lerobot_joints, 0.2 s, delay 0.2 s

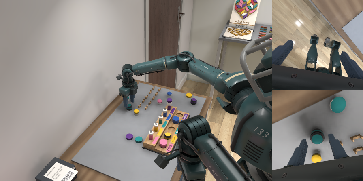R joints 95 66 -111 59 -80 77 -146, 479 -569 52, 0 0 -100, -68 -73 0, 49. L joints 117 43 -88 111 116 -101 71, 376 153 287, 0 0 -100, 0 -100 0, 110. Torso joints 384. Base. Camera 556 577 913, -9 -82 -56, -99 12 -3
{"right_j1.pos": 94.7, "right_j2.pos": 66.4, "right_j3.pos": -110.5, "right_j4.pos": 59.2, "right_j5.pos": -80.0, "right_j6.pos": 77.0, "right_j7.pos": -145.6, "right_grip.pos": 45, "left_j1.pos": 116.7, "left_j2.pos": 42.7, "left_j3.pos": -88.0, "left_j4.pos": 111.1, "left_j5.pos": 115.9, "left_j6.pos": -101.2, "left_j7.pos": 71.3, "left_grip.pos": 100, "t1.pos": 383.8, "forward.pos": 0.0, "left.pos": 0.0, "turn_left.pos": 0.0}

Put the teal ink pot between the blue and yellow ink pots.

{"right_j1.pos": 91.8, "right_j2.pos": 65.7, "right_j3.pos": -110.5, "right_j4.pos": 58.2, "right_j5.pos": -79.2, "right_j6.pos": 74.3, "right_j7.pos": -146.0, "right_grip.pos": 45, "left_j1.pos": 116.6, "left_j2.pos": 42.7, "left_j3.pos": -88.0, "left_j4.pos": 111.1, "left_j5.pos": 115.9, "left_j6.pos": -101.2, "left_j7.pos": 71.3, "left_grip.pos": 100, "t1.pos": 383.8, "forward.pos": -0.1, "left.pos": -0.2, "turn_left.pos": 0.0}
